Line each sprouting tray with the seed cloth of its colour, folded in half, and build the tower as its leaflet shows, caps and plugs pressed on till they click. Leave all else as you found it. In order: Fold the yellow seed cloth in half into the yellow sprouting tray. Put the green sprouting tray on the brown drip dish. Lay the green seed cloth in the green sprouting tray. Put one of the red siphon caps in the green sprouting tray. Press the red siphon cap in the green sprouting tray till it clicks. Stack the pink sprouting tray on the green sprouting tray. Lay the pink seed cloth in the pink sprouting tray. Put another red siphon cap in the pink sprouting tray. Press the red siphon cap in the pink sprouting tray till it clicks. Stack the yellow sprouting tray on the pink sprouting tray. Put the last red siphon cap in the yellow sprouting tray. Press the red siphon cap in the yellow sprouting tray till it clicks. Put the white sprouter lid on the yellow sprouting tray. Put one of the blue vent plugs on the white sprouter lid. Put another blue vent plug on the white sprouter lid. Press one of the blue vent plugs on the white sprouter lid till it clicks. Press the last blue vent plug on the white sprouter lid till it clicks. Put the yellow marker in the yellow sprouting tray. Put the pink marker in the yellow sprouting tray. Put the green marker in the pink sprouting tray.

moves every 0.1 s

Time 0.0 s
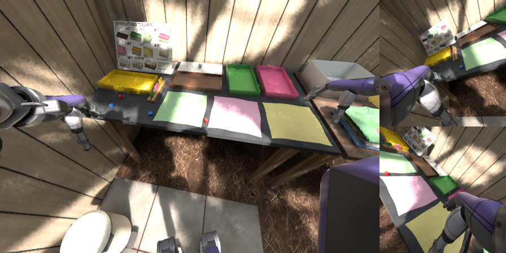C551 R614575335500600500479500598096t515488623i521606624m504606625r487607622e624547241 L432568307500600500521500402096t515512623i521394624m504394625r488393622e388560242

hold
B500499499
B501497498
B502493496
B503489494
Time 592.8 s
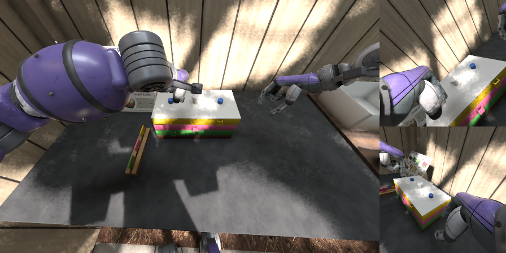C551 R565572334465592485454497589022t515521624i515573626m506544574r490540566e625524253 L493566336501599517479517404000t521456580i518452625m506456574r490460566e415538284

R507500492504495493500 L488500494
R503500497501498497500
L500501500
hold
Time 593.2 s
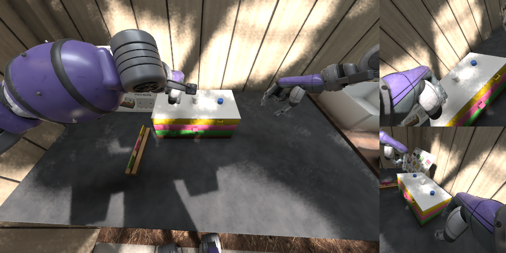C551 R568572332472595486450497586022t515521624i515573626m506544574r490540566e625523251 L489566334500599515480515403000t521456580i518452625m506456574r490460566e412538283

hold
B493504494
B481511484
B471517476
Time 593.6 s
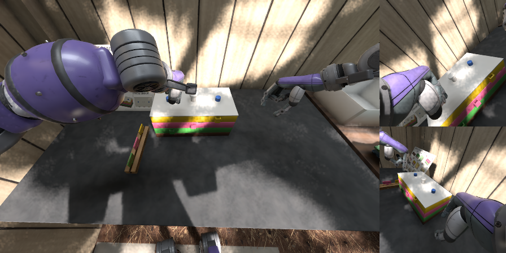C551 R567572332472595486450498586022t515521624i515573626m506544574r490540566e625523253 L489567334500599515480514403000t521456580i518452625m506456574r490460566e412537283

B469518476
B478513483
hold
hold
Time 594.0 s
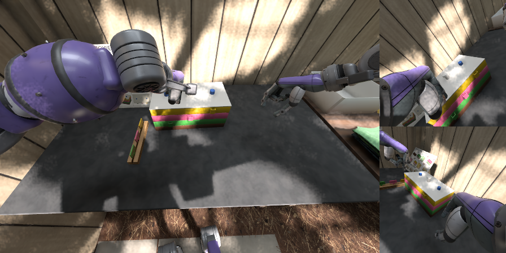C551 R568571332472595487450497586022t515521624i515573626m506544574r490540566e626523252 L489566334500599516480516403000t521456580i518452625m506456574r490460566e413538285

R501503504
hold
hold
hold
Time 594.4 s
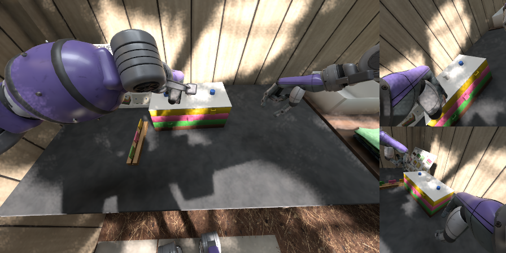C551 R568572332472595486450497586022t515521624i515573626m506544574r490540566e625523251 L489566334500599515480515403000t521456580i518452625m506456574r490460566e412538283

hold
hold
hold
hold
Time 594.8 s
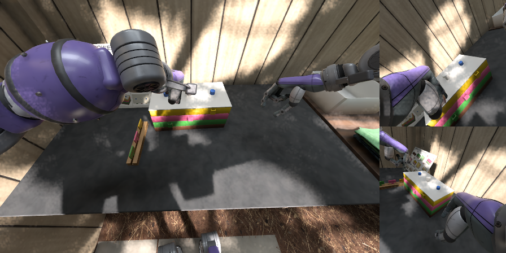C551 R568572332472595486450497586022t515521624i515573626m506544574r490540566e625523251 L489566334500599515480515403000t521456580i518452625m506456574r490460566e412538283

Lt500500505i499494502
Lt498505524i497477504
Lt496527542i497457503
Lt494551537i498450498
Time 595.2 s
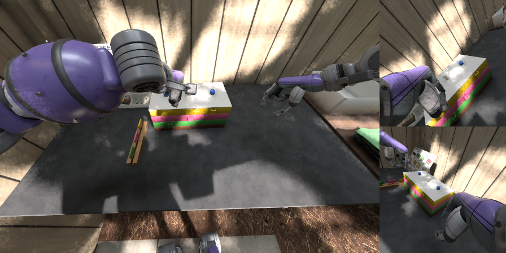C551 R568572332472595486450497586022t515521624i515573626m506544574r490540566e625523251 L489566334500599515480515403012t519468613i515424629m506456574r490460566e412538283

Lt496549520i500461495
Lt498534502
hold
hold
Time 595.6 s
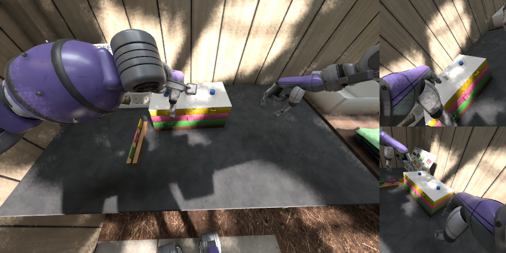C551 R567572332472595486450497586022t515521624i515573626m506544574r490540566e625523251 L489566334500599515480515403068t515511623i515398625m506456574r490460566e412538283

hold
hold
Lt500501500
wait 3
L499501499t500499500i500501500
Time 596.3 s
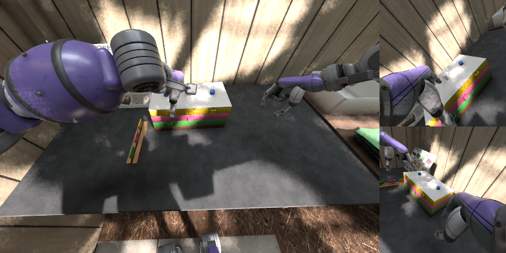C551 R567572332472595486450497586022t515521624i515573626m506544574r490540566e625523251 L489566334500599515480515403070t515513623i515398625m506456574r490460566e412538283

L493504496500499503500t500494501i500506500
L487507492499497506500t500489501i500511500
L484508490499497507500t500485501
L484509490499497508500t500486500i500510499
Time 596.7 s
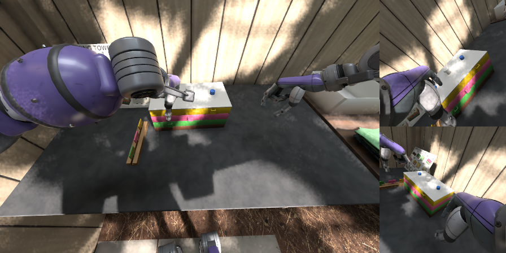C551 R568572332472595486450497586022t515521624i515573626m506544574r490540566e625523251 L486568332494599515481513403057t516505624i515408626m506456574r490460566e411538282

L484509490499497508500t500487500i500505500
L484509490499497508500t500493500i500506500
L484509490499497508500t500498500i500502500
L484509489499497508500t500495500i500507500m500500499r500500499
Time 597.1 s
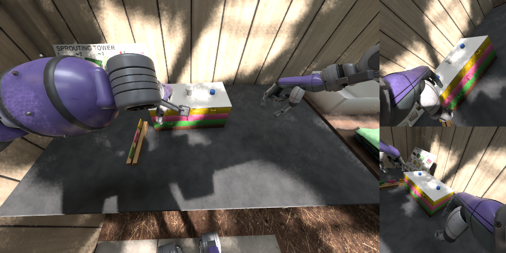C551 R568572332472595486450497586022t515521624i515573626m506544574r490540566e625523251 L477573327481597513485510402040t516491624i515416625m506456574r490460566e409538281

L484509490499497507500t500498500i500502500m500500501r501500500e496497497
L485509490499497507500t500496500i500504500m501500500
L484509490499497508500t500491500i500509500m500500498r500500498
L484510490498497508500t499500500i499500500m499500500r500500501
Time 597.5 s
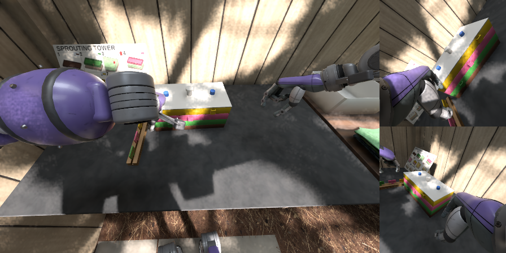C551 R568572332472595486450497586022t515521624i515573626m506544574r490540566e625523251 L471576323471595511488507401035t515488624i515420625m507456574r491460566e407537279

L487512491499497507500m500500501
L489514492499497507500t500504500
L490514493499497507500i500498500
L490514493499498506500
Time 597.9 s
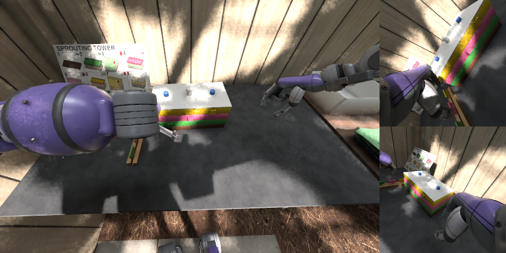C551 R568572332472595486450497586022t515521624i515573626m506544574r490540566e625523251 L464582318459591507492504400035t515487624i514419625m507456575r490460566e407539279

L490515493499498506500
L490515493499497507500
L490516493499497507500e503504501
L490515493499497506500e502502501
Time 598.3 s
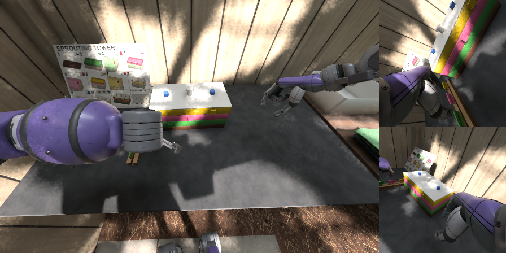C551 R568572332472595486450497586022t515521624i515573626m506544574r490540566e625523251 L460588316451587505495503400035t515487624i515419625m507456575r490460567e407542279

L490515493499497506500e502499502
L490515493499498507500e503495504
L490514493499498507500e504492505
L490515493499497506500e505492505
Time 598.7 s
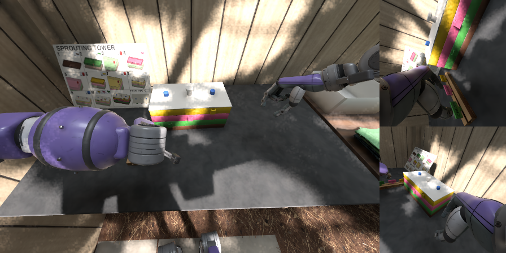C551 R568572332472595486450497586022t515521624i515573626m506544574r490540566e625523251 L454595312442581501499501400035t515487624i515419625m507456575r490460567e408540280

L491515493499497506500e506493506
L491513493500498506500e507494506
L494508496e504497503
L498502499e502498501
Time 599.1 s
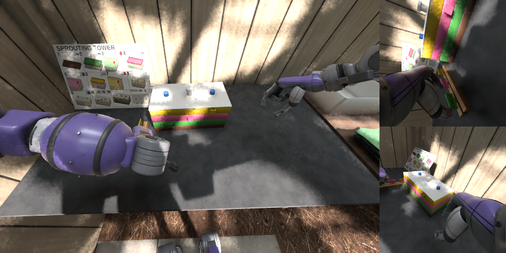C551 R568572332472595486450497586022t515521624i515573626m506544574r490540566e625523251 L451600309436577499502500400035t515487624i515419625m507456575r490460567e411538282

hold
L500500500499500500500
hold
hold
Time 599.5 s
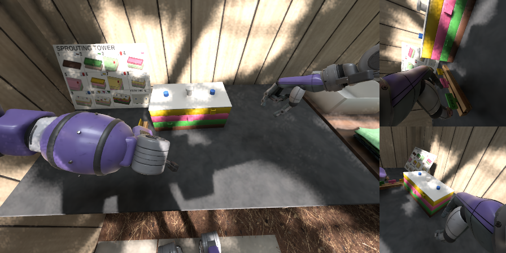C551 R567572332472595486450497586022t515521624i515573626m506544574r490540566e625523251 L450600309436577499502500400035t515487624i515419625m507456575r490460567e411537282

L497504499
L495507499
L493508499
L493507500
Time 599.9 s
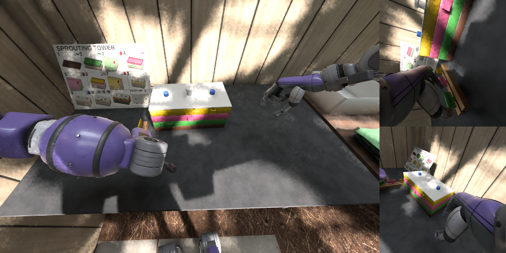C551 R568572332472595486450497586022t515521624i515573626m506544574r490540566e625523251 L449602309436577499502500400035t515487624i515419625m507456575r490460567e409538281

L496504500
hold
hold
L500501500500499500500
L498502500
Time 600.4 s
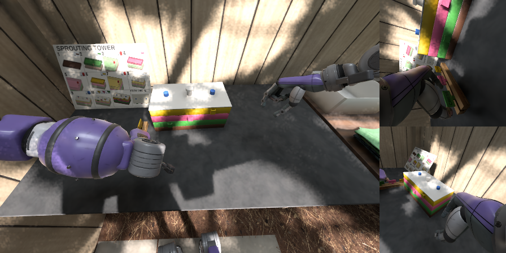C551 R568572332472595486450497586022t515521624i515573626m506544574r490540566e625523251 L447604309436577498503500400035t515487624i515419625m507456575r490460567e409539280

L497503500
L497503500
L497503500
L497504500
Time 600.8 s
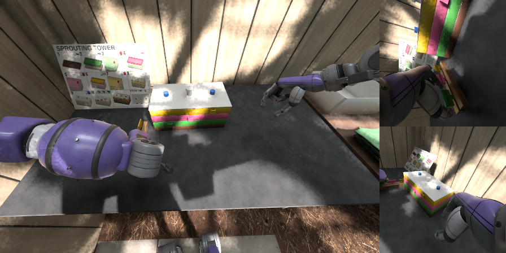C551 R568572332472595486450497586022t515521624i515573626m506544574r490540566e625523251 L446605309436577498503500400035t515487624i515419625m507456575r490460567e408539280

L498503500
L499501500
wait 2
Lt500497500i500503500
Lt500494500i500505500
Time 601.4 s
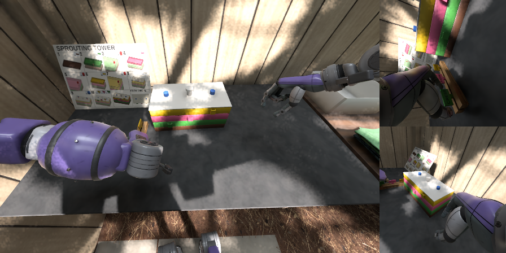C551 R568572332472595486450497586022t515521624i515573626m506544574r490540566e625523251 L446606309436577498503500400034t515487624i515420625m507456575r490460567e407540279

Li500505500
Lt500496500i500505500
Lm500500499r500500499
Lt500493499i501508499m500500497r500500498
Lt501488498i502512498r500500497
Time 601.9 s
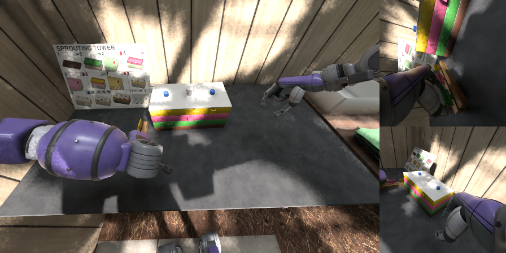C551 R568572332472595486450497586022t515521624i515573626m506544574r490540566e625523251 L446606309436577498503500400027t515483624i515425625m507456574r490460566e407540279

Lt501487498m500500497r500500497
Lt500486498i501513498m500500497r500500497
Lm500500497r500500497
L500500501t501487498m500500497r500500497
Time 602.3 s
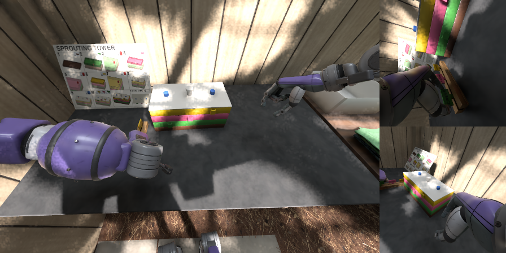C551 R568572332472595486450497586022t515521624i515573626m506544574r490540566e625523251 L446606309436577498503500400025t515481624i515425625m507456569r490460561e407540279

Lm500500497r500500497
L500500501
L499500501m500500497r500499497
hold
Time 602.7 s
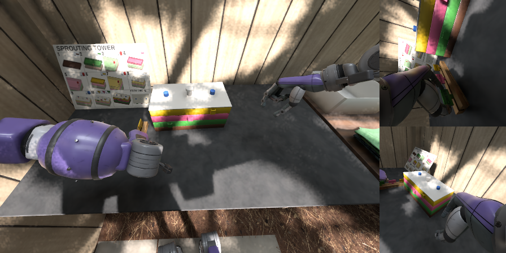C551 R568572332472595486450497586022t515521624i515573626m506544574r490540566e625523251 L445606309436577498503500400025t515481624i515425625m507456566r490459558e407540279

Lt501488498m500500497
Lm500499498r499499499
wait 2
L500496500i502512498m500499499r500499499
L500491500
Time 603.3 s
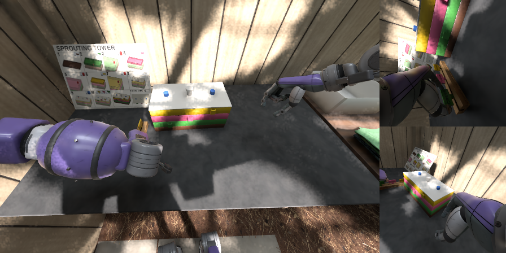C551 R568572332472595486450497586022t515521624i515573626m506544574r490540566e625523251 L445605309436577498503500400026t515481624i515425625m507455563r489458557e407539279

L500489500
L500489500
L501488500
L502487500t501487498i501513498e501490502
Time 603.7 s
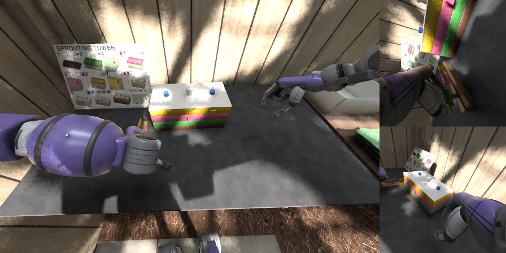C551 R568572332472595486450497586022t515521624i515573626m506544574r490540566e625523251 L445600309436577498503500400026t515481624i515425625m507454563r490457556e406537279

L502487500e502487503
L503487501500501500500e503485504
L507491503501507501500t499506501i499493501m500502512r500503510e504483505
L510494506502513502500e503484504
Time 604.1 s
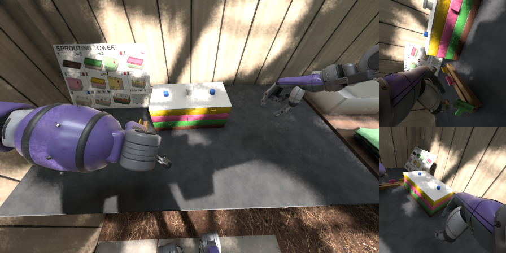C551 R568572332472595486450498586022t515521624i515573626m506544574r490540566e625523251 L447595310436577499501500400008t516469623i516437624m507455563r490457556e407531280

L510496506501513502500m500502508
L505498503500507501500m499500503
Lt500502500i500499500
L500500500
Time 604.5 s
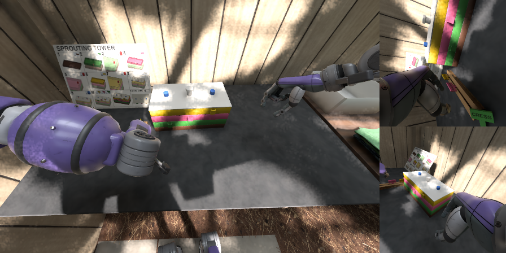C551 R567572332472595486450497586022t515521624i515573626m506544574r490540566e625523251 L450594312435575510487501401023t515480624i515427625m506457574r490460566e408528281

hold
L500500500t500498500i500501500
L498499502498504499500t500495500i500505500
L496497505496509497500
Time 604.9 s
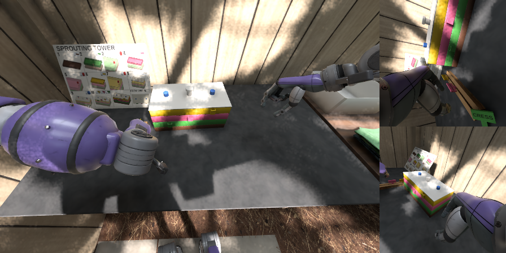C551 R567572332472595486450497586022t515521624i515573626m506544574r490540566e625523251 L449594313436576511482499402020t515477624i515429625m506457574r490460566e407527280

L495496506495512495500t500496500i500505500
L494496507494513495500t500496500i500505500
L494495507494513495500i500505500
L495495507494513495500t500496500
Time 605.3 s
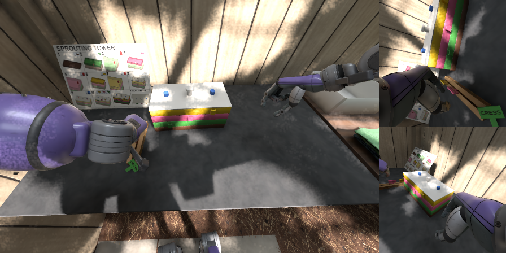C551 R568572332472595486450497586022t515521624i515573626m506544574r490540566e625523251 L447592316444582515464493407012t515473624i516434626m506457574r490460566e397522272

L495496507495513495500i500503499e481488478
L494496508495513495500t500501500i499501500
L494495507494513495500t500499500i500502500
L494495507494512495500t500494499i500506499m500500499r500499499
